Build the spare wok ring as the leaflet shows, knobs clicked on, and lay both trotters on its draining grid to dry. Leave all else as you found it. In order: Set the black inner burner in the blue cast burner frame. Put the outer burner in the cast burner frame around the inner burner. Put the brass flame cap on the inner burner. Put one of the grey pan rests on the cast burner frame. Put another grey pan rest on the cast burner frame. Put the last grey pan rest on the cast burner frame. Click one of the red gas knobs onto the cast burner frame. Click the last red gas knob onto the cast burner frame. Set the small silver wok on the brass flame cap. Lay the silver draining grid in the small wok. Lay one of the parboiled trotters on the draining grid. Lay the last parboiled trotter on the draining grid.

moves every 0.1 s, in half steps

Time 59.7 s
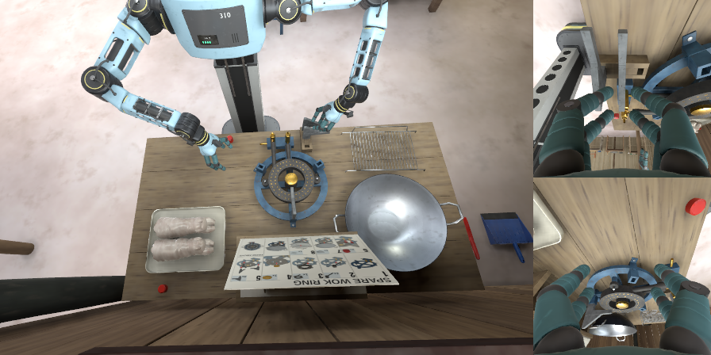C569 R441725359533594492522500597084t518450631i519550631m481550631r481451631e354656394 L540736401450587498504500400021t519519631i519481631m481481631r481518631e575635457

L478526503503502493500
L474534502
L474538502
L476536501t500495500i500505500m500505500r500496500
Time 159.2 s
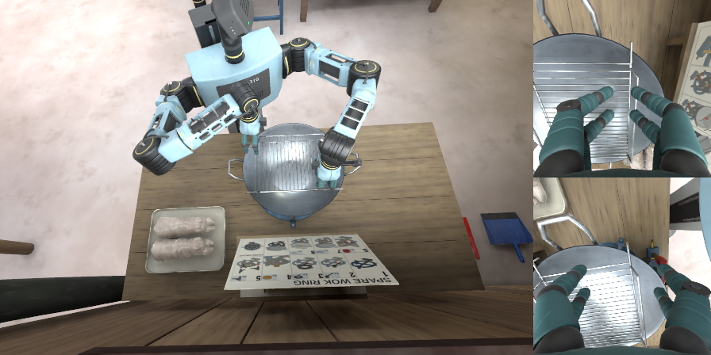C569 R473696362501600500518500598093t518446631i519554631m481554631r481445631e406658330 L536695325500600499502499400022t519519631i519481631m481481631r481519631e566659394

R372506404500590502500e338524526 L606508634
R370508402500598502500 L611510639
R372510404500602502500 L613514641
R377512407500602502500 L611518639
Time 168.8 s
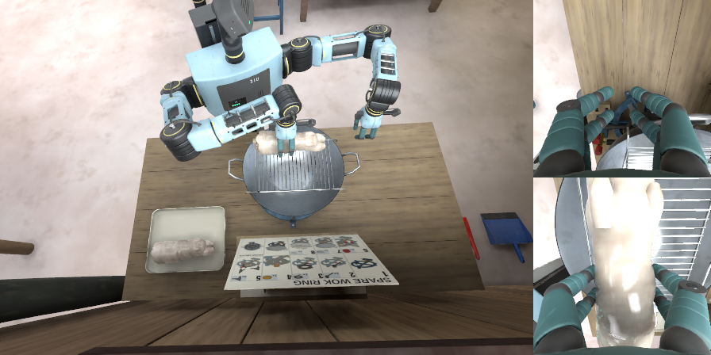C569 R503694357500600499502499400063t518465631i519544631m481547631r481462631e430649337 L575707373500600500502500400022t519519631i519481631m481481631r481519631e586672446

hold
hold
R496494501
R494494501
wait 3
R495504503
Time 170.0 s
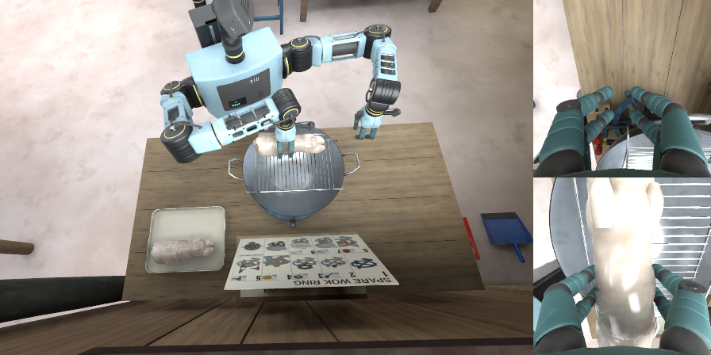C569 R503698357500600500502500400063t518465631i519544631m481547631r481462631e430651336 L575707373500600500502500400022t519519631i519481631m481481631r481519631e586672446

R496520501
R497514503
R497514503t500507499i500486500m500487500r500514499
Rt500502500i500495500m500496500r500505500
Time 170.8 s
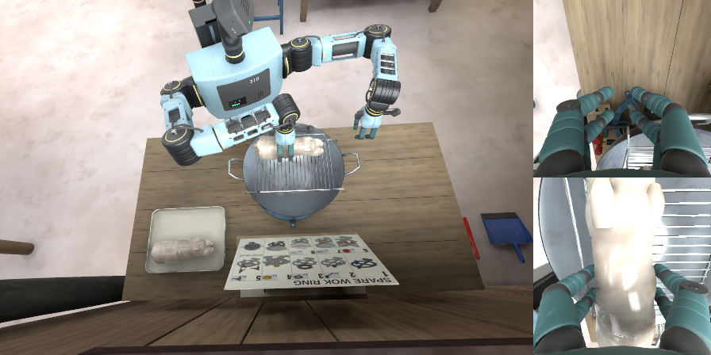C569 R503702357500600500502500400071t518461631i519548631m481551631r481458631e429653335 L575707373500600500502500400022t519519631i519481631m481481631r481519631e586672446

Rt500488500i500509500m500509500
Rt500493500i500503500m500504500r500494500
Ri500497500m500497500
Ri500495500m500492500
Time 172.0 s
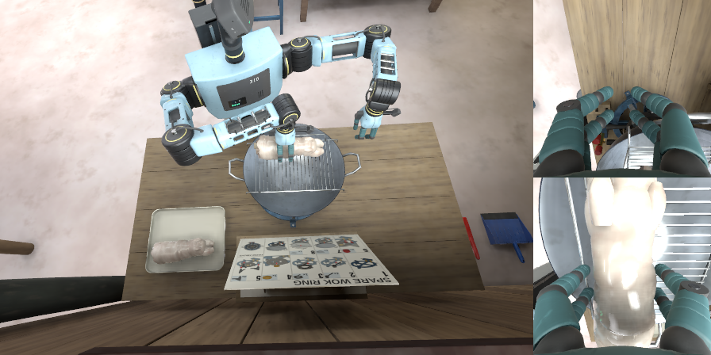C569 R503702357500600500502500400084t518450631i519550631m481550631r481450631e430653335 L575707373500600500502500400022t519519631i519481631m481481631r481519631e586672446

R497452497m500497500e500476510
R498434498
R498420500
R491416496t500495500i500504500m500506500r500495500
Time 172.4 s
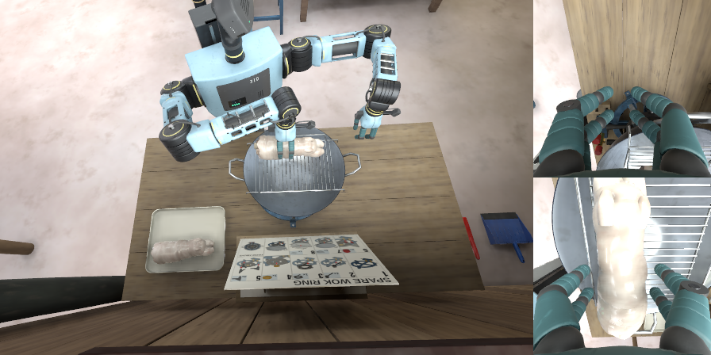C569 R503693356500600500502500400084t518450631i519550631m481548631r481450631e429649337 L575707373500600500502500400022t519519631i519481631m481481631r481519631e586672446

R481418488
R459430474
R434450453500498500500
R407474433e413504476
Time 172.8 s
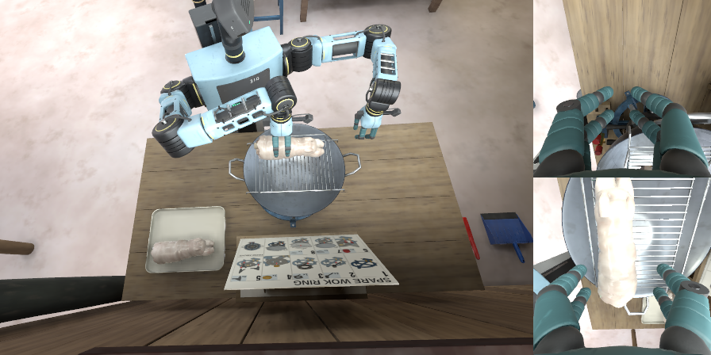C569 R498681352501600500503500400092t518446631i519554632m481554631r481446632e425645337 L575707373500600500502500400022t519519631i519481631m481481631r481519631e586672446

R385496415e388516474
R370514404500498500500e369514482
R363528399500498502500e363522492
R360536398500496502500e366534497
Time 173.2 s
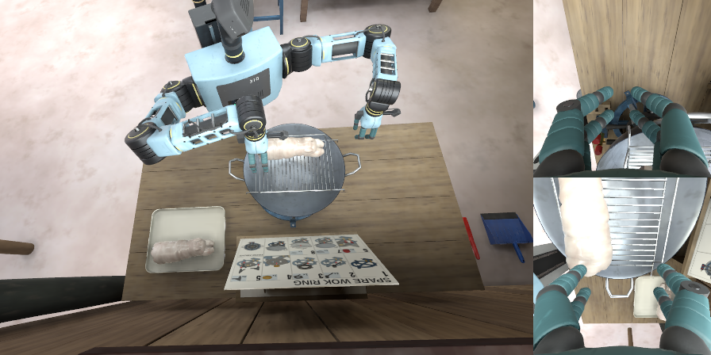C569 R479682337501600500504500400092t518446631i519554632m481554631r481445632e405648333 L575707373500600500502500400022t519519631i519481631m481481631r481519631e586672446

R360542398e374546504
R362548397e381552510
R362552397498498502500e391552518
R363556399498496502500e401552524
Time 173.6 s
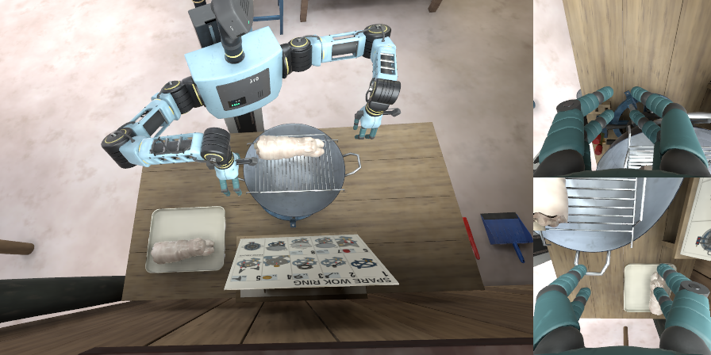C569 R457689320501600500506500400092t518445631i519554632m481554631r481445632e385655335 L575707373500600500502500400022t519519631i519481631m481481631r481519631e586672446

R363558399e412550528
R365560401498496502500e423550530
R365562401e433544531
R368566402498496502500e445540529
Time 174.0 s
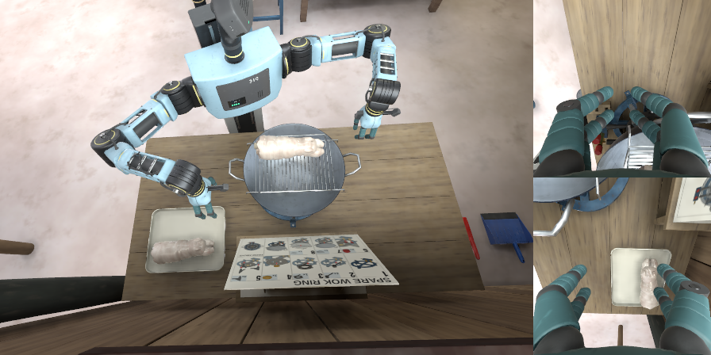C569 R436698304501600500508500400092t518445631i519554632m481554631r481445632e371663339 L575707373500600500502500400022t519519631i519481631m481481631r481519631e586672446

R368570402e455534526
R370576404498496502500
R372582406
R377590409
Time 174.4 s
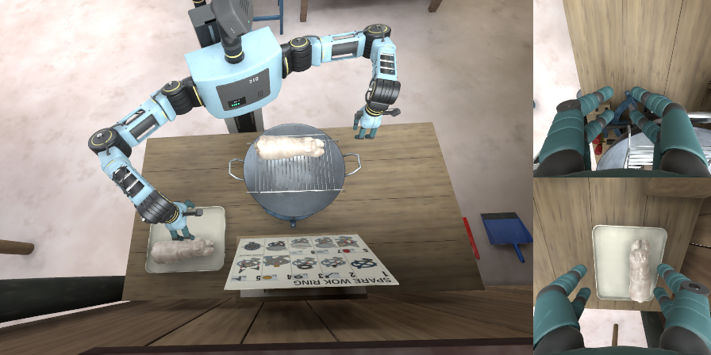C569 R416710288501600501510501400092t518445631i519554632m481554631r481445632e364669343 L575706373500600500502500400022t519519631i519481631m481481631r481519631e586672446

R382600414498498502500
R397608425
R417614441498496500500
R441610458
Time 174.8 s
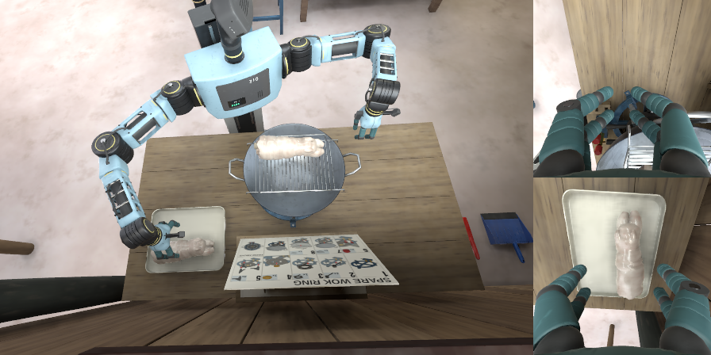C569 R399726275501600501511501401092t518445631i519554631m481554631r481445632e364674343 L575706373500600500502500400022t519519631i519481631m481481631r481519631e586672446

R464600475
R479582488
R491560496497500503500
R496536499
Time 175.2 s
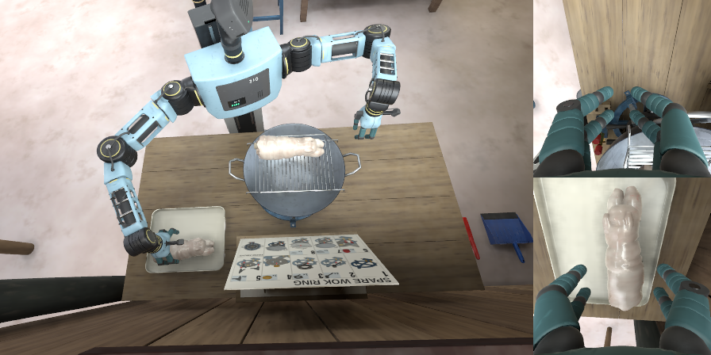C569 R394741271501600501511501401092t518445631i519554631m481554631r481445632e365678342 L575706373500600500502500400022t519519631i519481631m481481631r481519631e586672446

hold
R500506502
hold
hold
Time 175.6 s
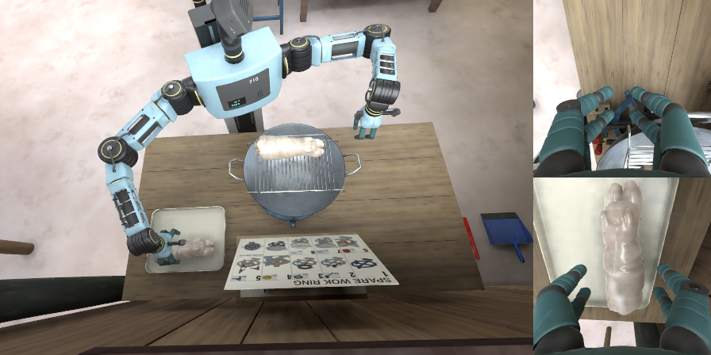C569 R394743271500600500511500401092t518445631i519554631m481554631r481445632e365679342 L575706373500600500502500400022t519519631i519481631m481481631r481519631e586672446

hold
hold
hold
R502498502
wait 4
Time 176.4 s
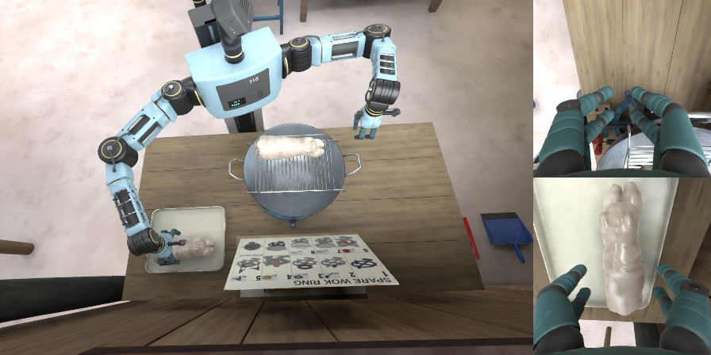C569 R394743271500600500511500401092t518445631i519554631m481554631r481445632e365679342 L575706373500600500502500400022t519519631i519481631m481481631r481519631e586672446

R498510500500496500500
R495522497500492500500
R495534497500492500500
R495542497500492500500
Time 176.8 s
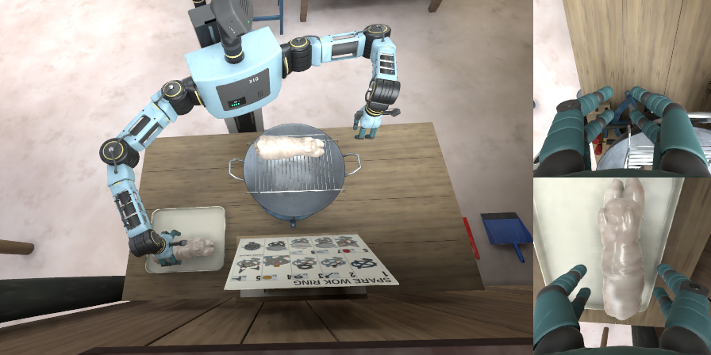C569 R394747271500600500515500401092t518445631i519554631m481554631r481445632e366679341 L575706373500600500502500400022t519519631i519481631m481481631r481519631e586672446

R498544498
R498546500
R500546502
R500546502
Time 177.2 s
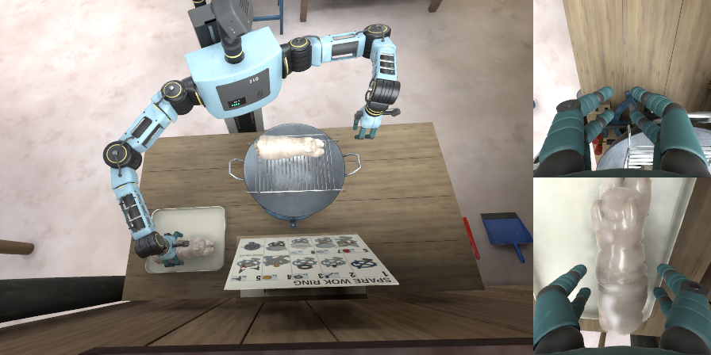C569 R394754270500600500516500401092t518445631i519554631m481554631r481445632e367682340 L575706373500600500502500400022t519519631i519481631m481481631r481519631e586672446

R500544502
R498542502t500505500i500495500m500494500r500505500e511508493
R498534502t500511500i500489500m500488500r500511500
R498524502t500511500m500488500
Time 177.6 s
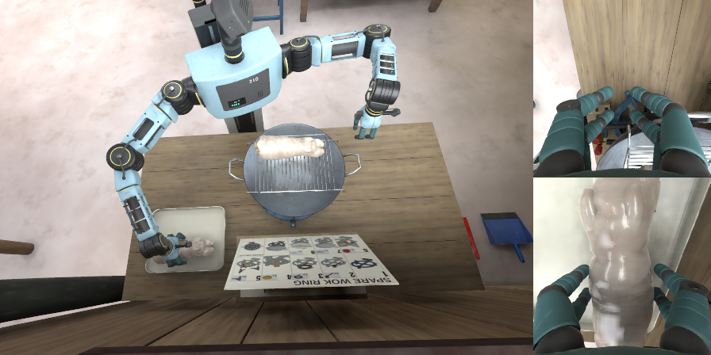C569 R393761270500600500516500401079t518453631i519548632m481547631r481451631e368684340 L575706373500600500502500400022t519519631i519481631m481481631r481519631e586672446

R500514502t500511500i500489500m500488500r500511500
Rt500498500i500489500m500501500r500497500
Rt500497500i500495500
Rt500506500i500495500m500491500r500508500
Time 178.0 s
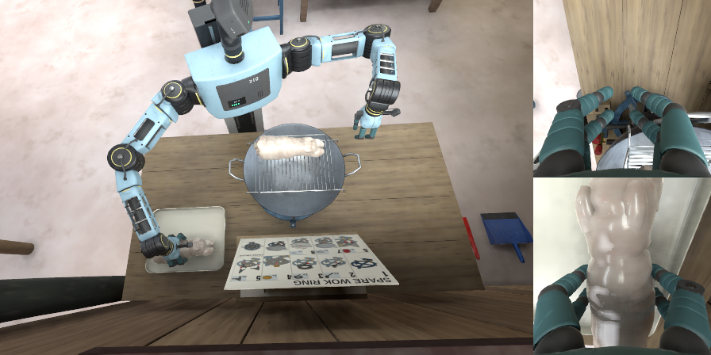C569 R394762270500600500516500401072t518453631i519541632m481546631r481450631e369684339 L575706373500600500502500400022t519519631i519481631m481481631r481519631e586672446

Rt500513500i500487499m500483500r500519500
Rt500517499i500480497m500477498r500525498
Ri500479497r500522499
Rt500513499m500478498
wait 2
R498488502
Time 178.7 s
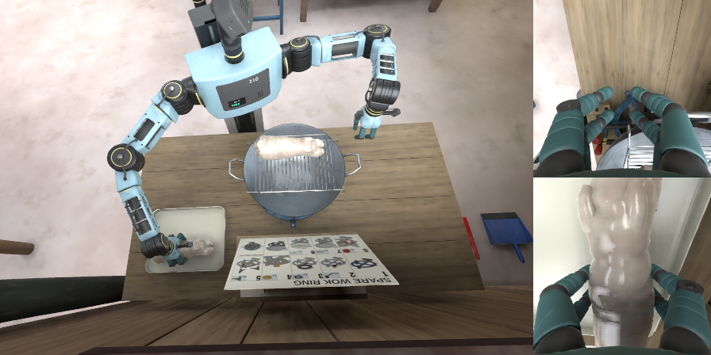C569 R394763270500600500516500401064t518458631i519539631m481542631r481456631e369684339 L575706373500600500502500400022t519519631i519481631m481481631r481519631e586672446

R498476502
R500452502
R505426505
R515398511500502500500
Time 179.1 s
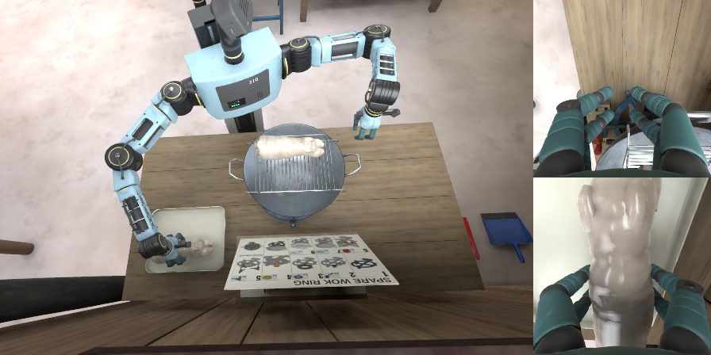C569 R394758270500600500516500401064t518458631i519539631m481542631r481456631e367682340 L574706373500600500502500400022t519519631i519481631m481481631r481519631e586672446

R526370517
R544356525500504500500
R561352534
R577358542500504500500e502462500
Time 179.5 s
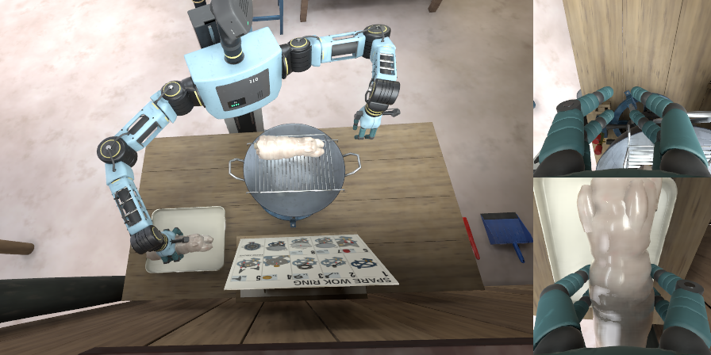C569 R399737273500600500515500401064t518458631i519539631m481542631r481456631e365677342 L575706373500600500502500400022t519519631i519481631m481481631r481519631e586672446

R591364549e509460496
R602374555500504500500e523460485
R612382561502504500500e531464481
R619394564502504500500e541466474
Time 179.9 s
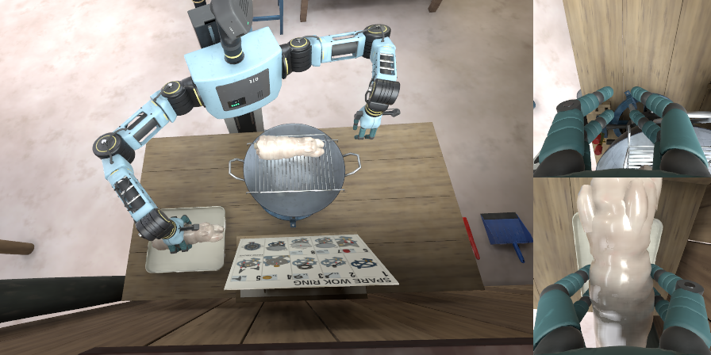C569 R415717281500600499513499401064t518458631i519539631m481542631r481456631e367671341 L575706373500600500502500400022t519519631i519481631m481481631r481519631e586672446

R623402567502504500500e547464473
R626410570500504500500e555462471
R631416571500504500500e567460469
R633424573500504500500e575460469
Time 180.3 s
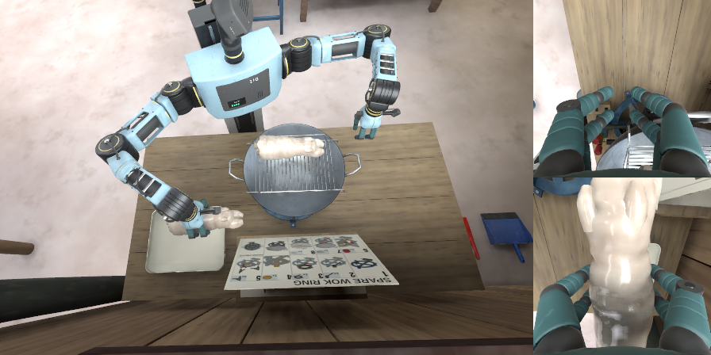C569 R435703291500600499510499401064t518458631i519539631m481542631r481456631e374665337 L575706373500600500502500400022t519519631i519481631m481481631r481519631e586672446

R635430574502504500500e587462468
R638436576502506500500e594460473
R640440575e602460477
R640446577500504498500e607458484
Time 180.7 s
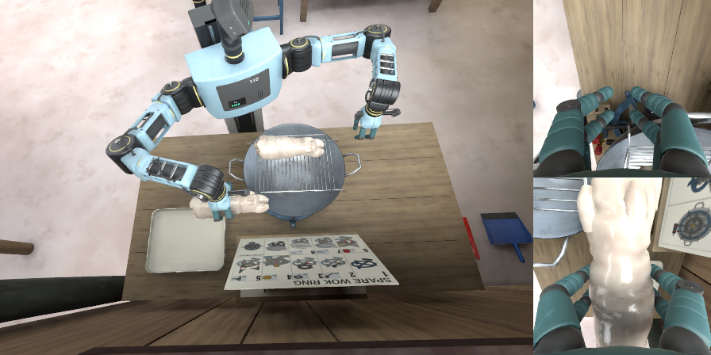C569 R457693303500600500507500400064t518458631i519539631m481542631r481456631e389659332 L575707373500600500502500400022t519519631i519481631m481481631r481519631e586672446

R642450577500504498500e615462491
R643456579500504498500e623462499
R643462579500504498500e628468506
R643472579500504498500e631474516
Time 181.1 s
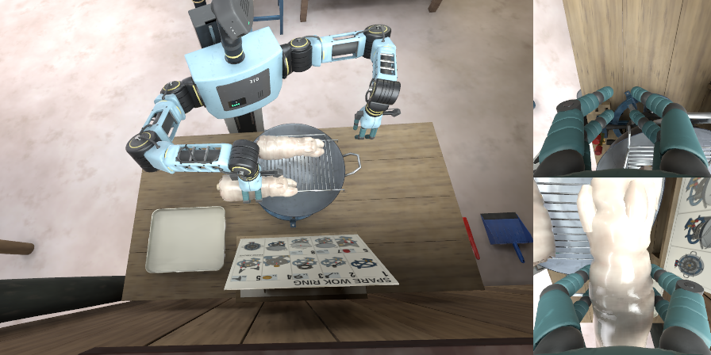C569 R480687315500600500505500400064t518458631i519539631m481542631r481456631e408653331 L575707373500600500502500400022t519519631i519481631m481481631r481519631e586672447

R640482575e630480524
R626492570e622488530
R610504562500502498500e605496532
R583522549e579506523
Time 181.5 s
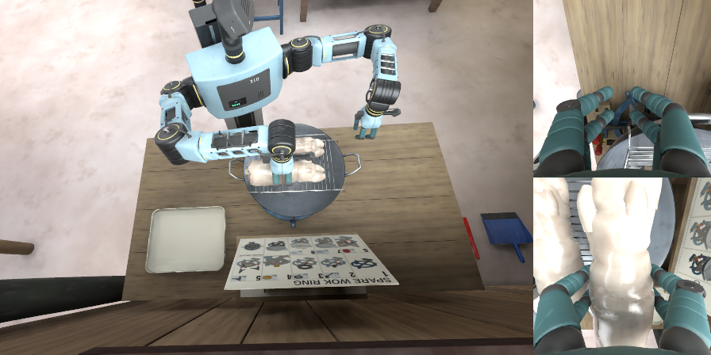C569 R501685326500600500503500400064t518458631i519539631m481542631r481456631e428650335 L575707373500600500502500400022t519519631i519481631m481481631r481519631e586672446

R559538534e554514514
R533540519e530518504
R514534509e514516499
R503520503e502512498
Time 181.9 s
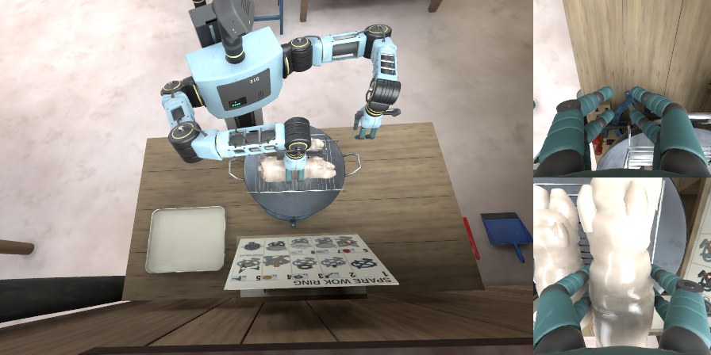C569 R509692330500600500503500400064t518458631i519539631m481542631r481456631e434653337 L575707373500600500502500400022t519519631i519481631m481481631r481519631e586672446

Re502504500
R497498503
hold
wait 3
R492494502
